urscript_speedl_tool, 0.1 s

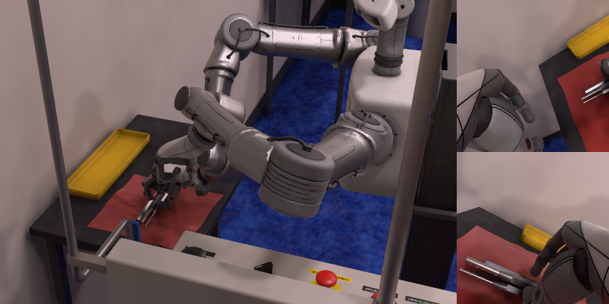R -189 1044 1388, -43 90 3, -83 -41 39, 6, tips 17 34 122, 18 67 124, 7 47 79, -11 43 71. L -111 853 1196, 0 100 0, 98 0 -19, 10, tips 17 -32 122, 18 -70 124, 7 -47 80, -11 -43 71. Base. Camera 1067, 0 54 84, 100 -1 0

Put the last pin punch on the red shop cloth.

speedl(in_tool([0.005, -0.001, -0.021, 0.00, 0.00, 0.00]), a=5) # right
rq_move(234) # right
set_thumb([0.005, -0.015, 0.000]) # right
set_index([0.001, 0.021, 0.001]) # right
set_middle([0.000, 0.000, 0.000]) # right
set_ring([0.000, 0.000, 0.000]) # right
speedl(in_tool([0.000, 0.000, 0.000, 0.00, 0.00, 0.00]), a=5) # left
rq_move(230) # left
set_thumb([0.000, 0.000, 0.000]) # left
set_index([0.000, 0.000, 0.000]) # left
set_middle([0.000, 0.000, 0.000]) # left
set_ring([0.000, 0.000, 0.000]) # left
set_base([0.000, 0.000, 0.00])
